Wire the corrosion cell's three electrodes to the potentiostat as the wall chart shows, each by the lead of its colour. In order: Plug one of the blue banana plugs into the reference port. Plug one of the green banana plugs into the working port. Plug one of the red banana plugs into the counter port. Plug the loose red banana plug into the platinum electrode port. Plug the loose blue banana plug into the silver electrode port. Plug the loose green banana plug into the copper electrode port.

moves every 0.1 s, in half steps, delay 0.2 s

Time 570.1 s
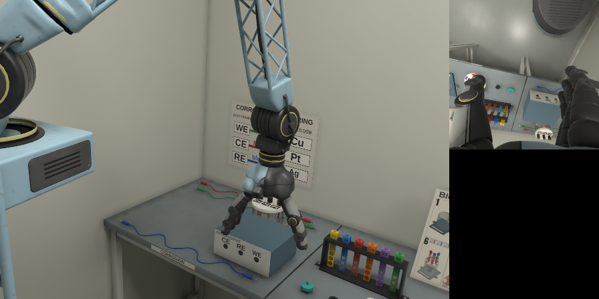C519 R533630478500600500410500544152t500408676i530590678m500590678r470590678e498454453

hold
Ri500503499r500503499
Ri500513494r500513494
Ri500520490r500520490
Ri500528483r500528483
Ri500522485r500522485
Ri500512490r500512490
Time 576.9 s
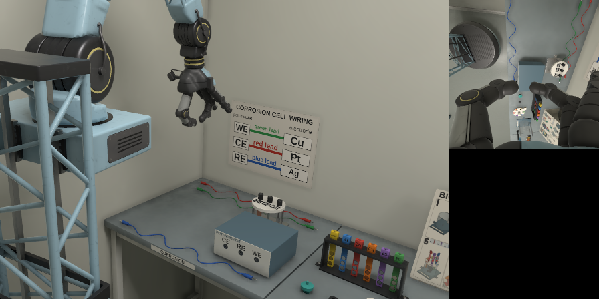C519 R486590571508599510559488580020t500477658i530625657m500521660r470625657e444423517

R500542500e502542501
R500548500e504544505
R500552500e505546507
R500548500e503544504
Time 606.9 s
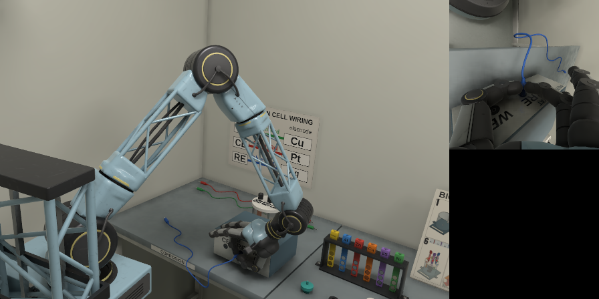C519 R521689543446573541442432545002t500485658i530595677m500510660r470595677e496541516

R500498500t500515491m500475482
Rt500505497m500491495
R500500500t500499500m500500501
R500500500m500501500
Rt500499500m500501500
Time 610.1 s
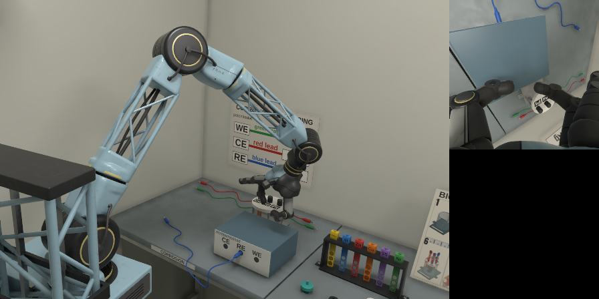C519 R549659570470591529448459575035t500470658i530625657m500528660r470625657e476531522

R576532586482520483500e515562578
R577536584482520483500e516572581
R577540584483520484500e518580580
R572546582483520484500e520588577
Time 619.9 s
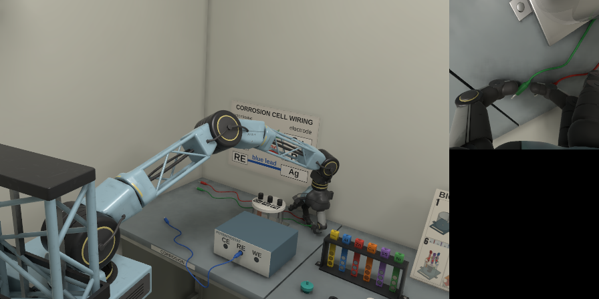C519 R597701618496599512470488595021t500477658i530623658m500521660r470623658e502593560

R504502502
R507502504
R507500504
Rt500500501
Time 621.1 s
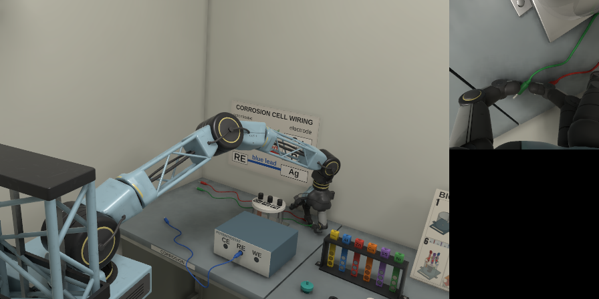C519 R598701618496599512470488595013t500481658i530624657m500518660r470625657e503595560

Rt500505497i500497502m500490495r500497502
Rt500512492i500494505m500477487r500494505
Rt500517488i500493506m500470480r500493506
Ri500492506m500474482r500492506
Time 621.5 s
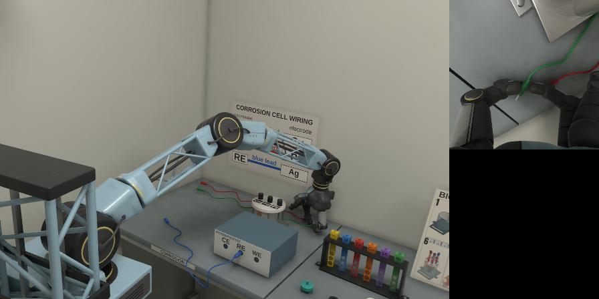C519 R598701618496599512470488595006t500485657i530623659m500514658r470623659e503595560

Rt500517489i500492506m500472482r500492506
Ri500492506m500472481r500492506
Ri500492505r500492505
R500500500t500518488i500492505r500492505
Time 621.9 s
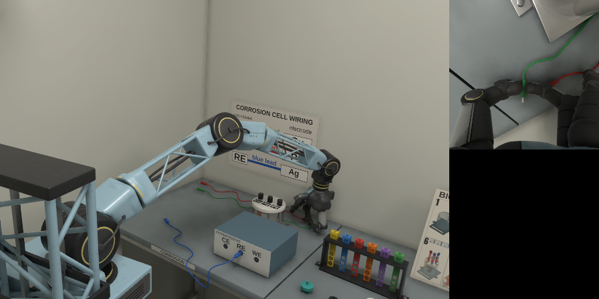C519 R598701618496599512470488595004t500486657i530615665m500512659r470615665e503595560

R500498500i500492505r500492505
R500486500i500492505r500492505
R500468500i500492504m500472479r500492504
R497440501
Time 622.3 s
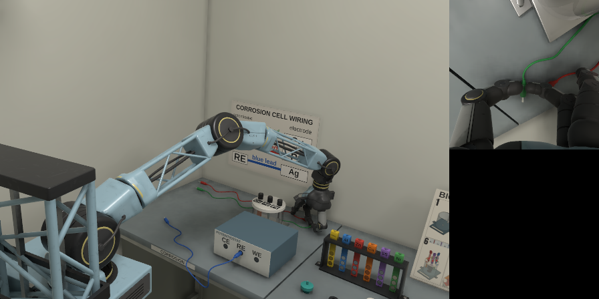C519 R598701618496599512470488595003t500486657i530605671m500512659r470605671e503595559

R496416500
R493394501i500497501r500497501
R489386499e481450490
R485382499e479448489
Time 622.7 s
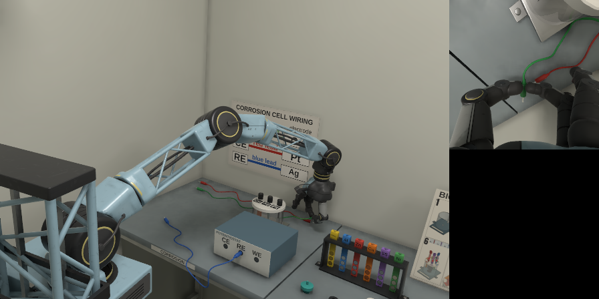C519 R598686618497599512470488595003t500486657i530597675m500512660r470597675e501585557

R481382497501496503500e480446482
R474382493506494506500e484442475
R468386487509490509500e483440468
R457392479510488510500
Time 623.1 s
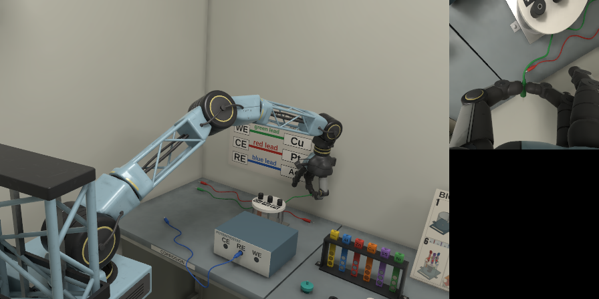C519 R595664618496599512470487594003t500486657i530595676m500512660r470595676e497576555

R448398470512486511500
R435412456514486512500
R428426443514486512500
R423446432511486513500e451416442
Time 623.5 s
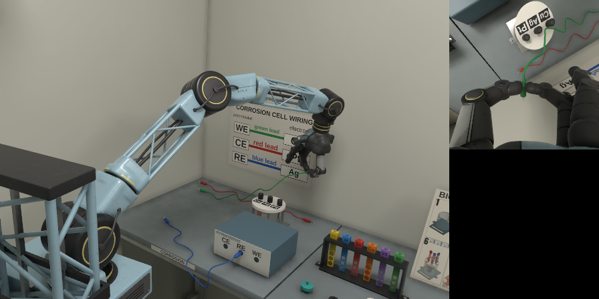C519 R584638613488597521462476589003t500486657i530595676m500512660r470595676e489555544

R422464422511486513500e451422440
R421484415511484513500e455428435
R423496407511484513500e461438434
R427508404511486513500e469448436
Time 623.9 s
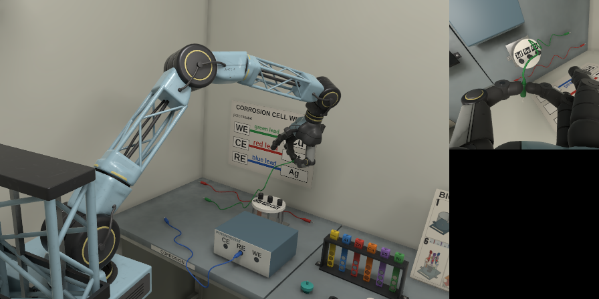C519 R567628598478593529456464582003t500486657i530595676m500512660r470595676e478537530

R431518404513486514500e476458439
R435526402511484513500
R440534400511484513500
R445542400511486513500
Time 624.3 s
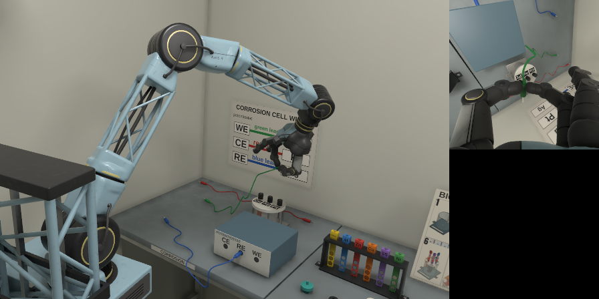C519 R553629581468588534451454574003t500486657i530595676m500512660r470595676e472529519

R449548400512486511500
R453556402512486511500e516496474
R454562403511484513500e526506485
R461570407511484513500e539516491
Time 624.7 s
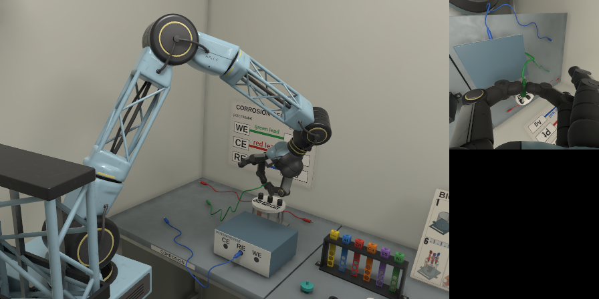C519 R540637560458582539448443563003t500486657i530595676m500512660r470595676e471524508

R467578410511486513500e553524494
R472586417511486513500e567534502
R477594429510486510500e576546511
R486598445510488507500e575554524
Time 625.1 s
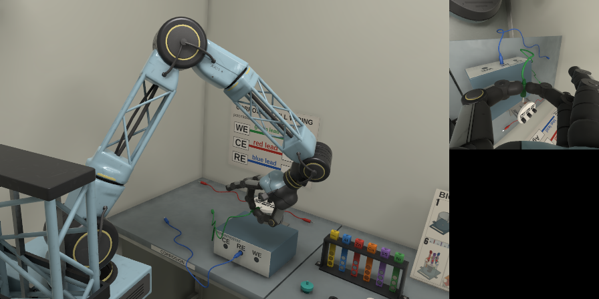C519 R530653538445572542447431550003t500486657i530595676m500512660r470595676e483528506

R492596460506490506500e572562539
R496594473503494504500e564566546
R500590487501496503500e556566544
R503574495e543552530
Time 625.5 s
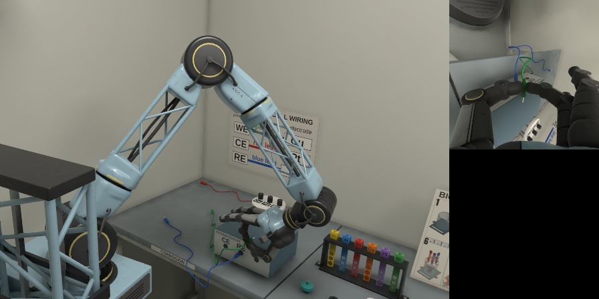C519 R527671528439566543448425541003t500486657i530595676m500512660r470595676e495537510

R503552499e527534517
R502528501
R501512503
R500504500
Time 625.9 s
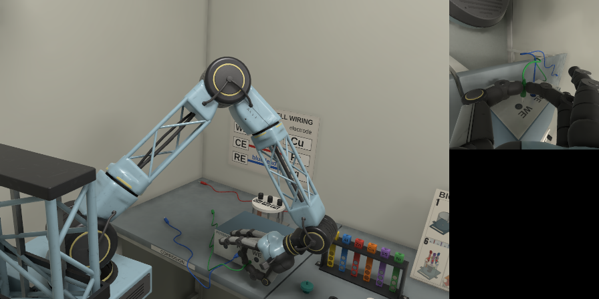C519 R528687526437565542448424539003t500486657i530595676m500512660r470595676e505549517

hold
hold
Rt500517489m500471478
hold
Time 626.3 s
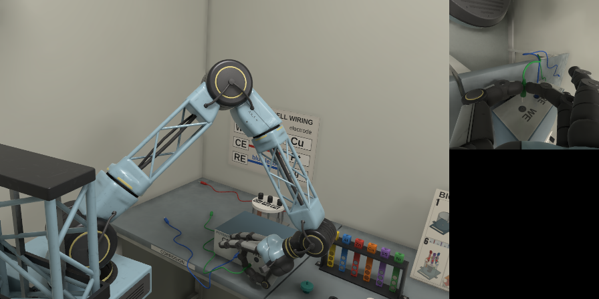C519 R528689526437565542448424540003t500486657i530595676m500512660r470595676e506550517

hold
hold
hold
hold
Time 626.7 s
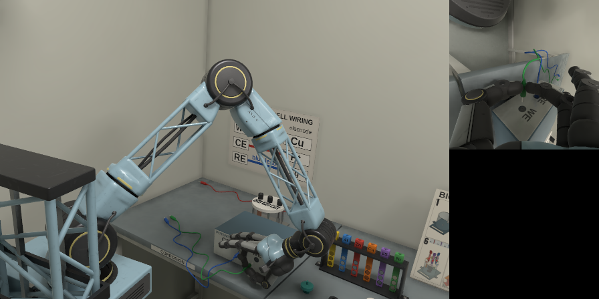C519 R528689526437566542448425540003t500486657i530595676m500512660r470595676e506550517

hold
hold
hold
R507500508
R512500516
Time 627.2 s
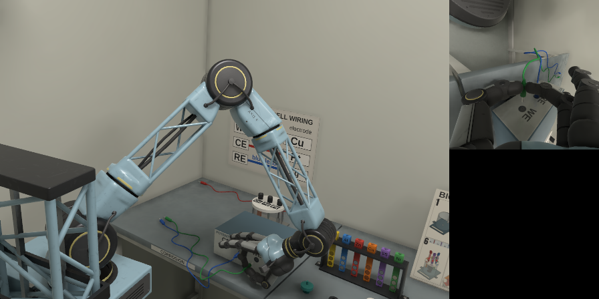C519 R528689526437566542448425540003t500486657i530595676m500512660r470595676e506550517

R511500517
R509500514
R508500511
R507500508502502501500
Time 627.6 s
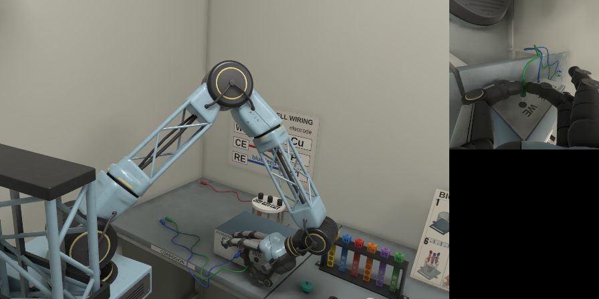C519 R530689529437566542448425540003t500486657i530595676m500512660r470595676e506551518

R505498507
R504498505
R503500504
hold
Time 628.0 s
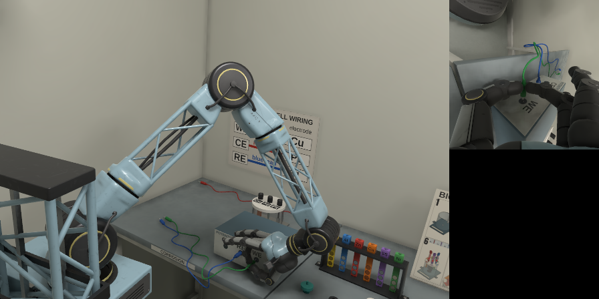C519 R531689531437565542448424540003t500486658i530595676m500512660r470595676e507551518

hold
hold
hold
R503500504
R505500507
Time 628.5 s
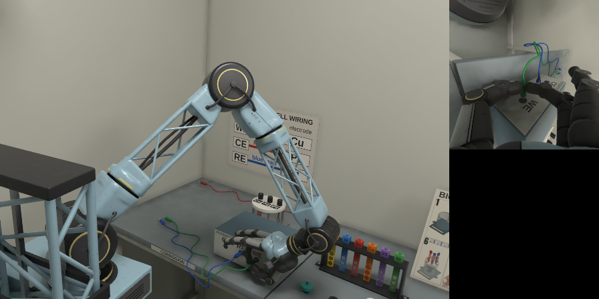C519 R531689531437565543448424540003t500486657i530595676m500512660r470595676e507551518

R507500508
R507498508
R507500508
R505500507
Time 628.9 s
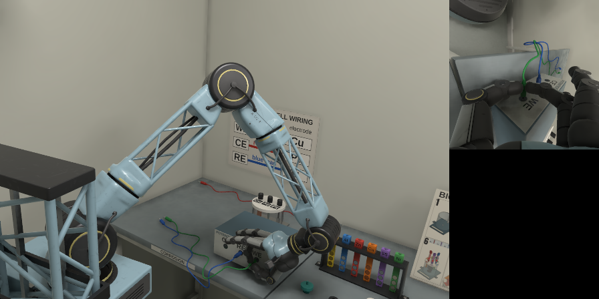C519 R532689532437565543448424540003t500486657i530595676m500512660r470595676e507552518

R507500508
R507498508e497502510
R509498509
R508500511t500516489m500471476
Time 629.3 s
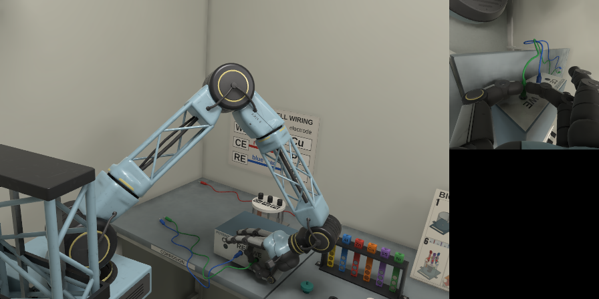C519 R533689533437565543449424540003t500486657i530595676m500512660r470595676e507552518

R509500509
R507498508
hold
hold
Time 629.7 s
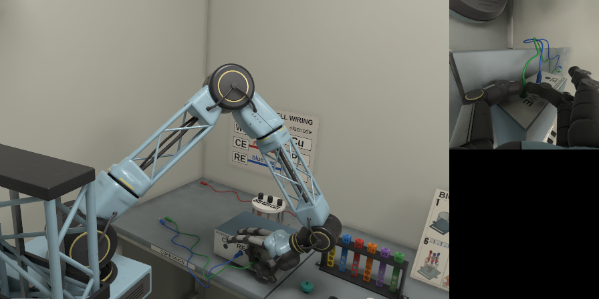C519 R533689534437565543449424540003t500486657i530595676m500512660r470595676e507553520

R504498502
R500500500t500513492m500477483
R499500497t500504498m500491495
Rt500499500m500500501
Rm500501500
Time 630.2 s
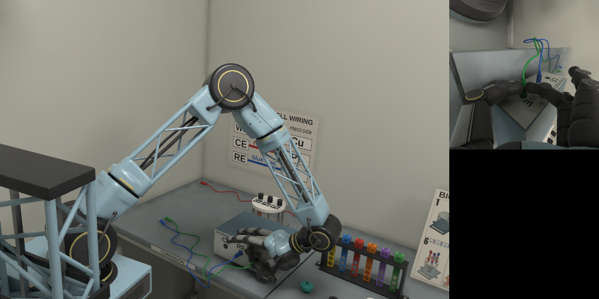C519 R533689534437565543448424540003t500486657i530595676m500512660r470595676e507553519

Rt500499500
Rt500499500m500501499
Rt500496500m500503500
Rt500492500i500510495m500507500r500510495
Rt500492500i500519489m500507500r500519489
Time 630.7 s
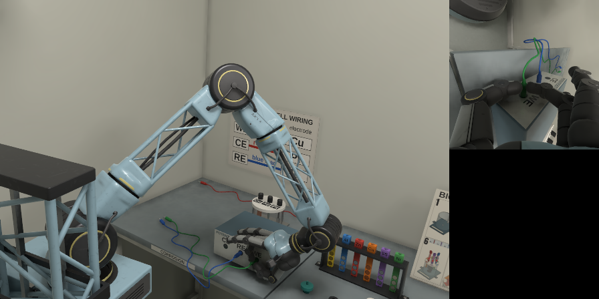C519 R533689533437565543448424540007t500484658i530595676m500514660r470595676e507552519

Rt500495500i500520488r500520488
Rt500498500i500518488m500502500r500518488
Ri500512491r500511492
Ri500508494r500508494
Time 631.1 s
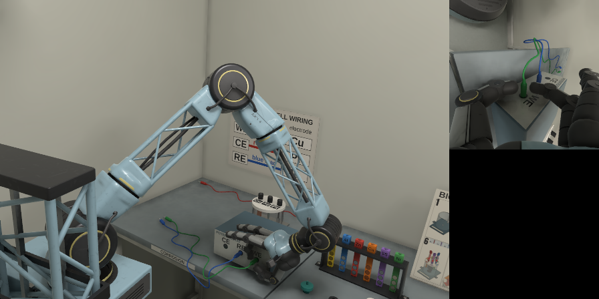C519 R533689533437565543448424540020t500477658i530613666m500520660r470613666e507553519

Ri500504496r500505496
hold
Ri500501499
hold
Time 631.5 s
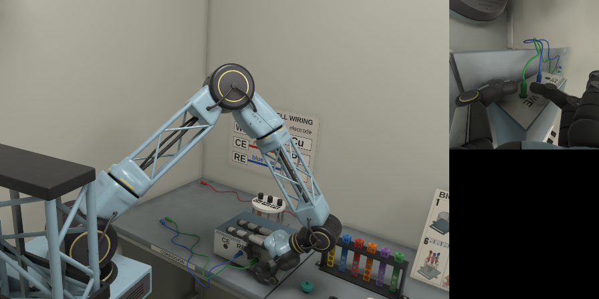C519 R533689533437565543448424540020t500477658i530623658m500520660r470624657e507553519

R500496500
R499486493
R497472485
R490446488499500497500
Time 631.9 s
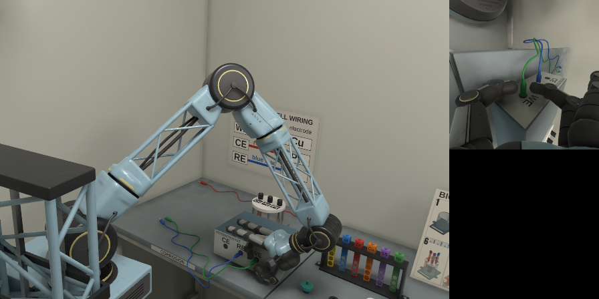C519 R533688533437565543448424540021t500477658i530624657m500520660r470624657e506552519

R483420498497500496500e442442485
R481400515497500494500e419428486
R482392534494500490500t500499500m500502500e405422483
R490392553491500486500t500495500m500506500e399428485
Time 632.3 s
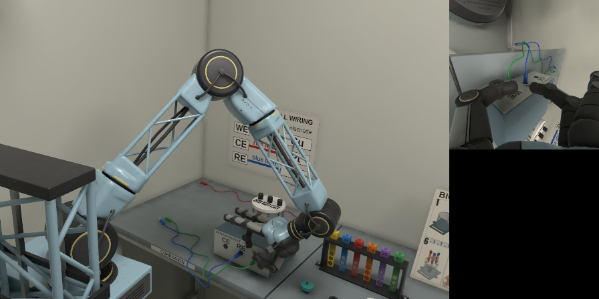C519 R530672532439568542446426541021t500477658i530624657m500520660r470624657e495540515

R499402570490502485500t500492500m500509500e408442489
R516420585491502484500t500489500m500511500e428464500
R530436596491502484500t500490500m500509500
R543456602491502484500t500493501m500506500
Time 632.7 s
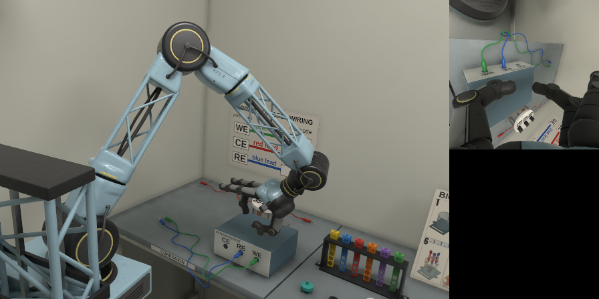C519 R530653544447576538440435546032t500472658i530624657m500527660r470624657e479529513

R553472605491502484500
R561490603491502484500e504526552
R563506602492502482500t500499500e513536561
R568518598492504482500e518542564
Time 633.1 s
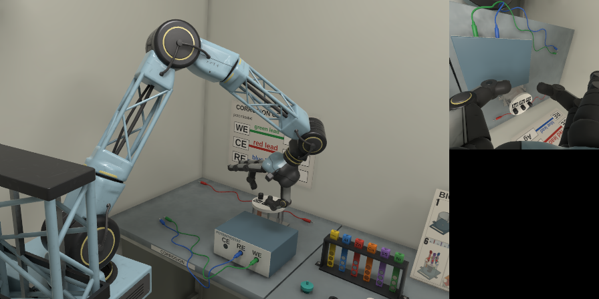C519 R542645568459586531432448552048t500463658i530624657m500534660r470624657e473529521

R573526593492504482500e522550564
R574534590492502482500e527558564
R575542588492502480500e529564565
R576548583492504480500e530568563
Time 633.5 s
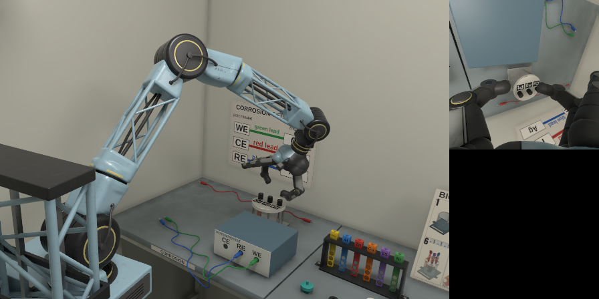C519 R557650589470592524427461557048t500463658i530624657m500534660r470624657e478541535

R575552581492504482500e532574563
R576556579492502482500e533582561
R575560576492502480500
R575566572492502480500
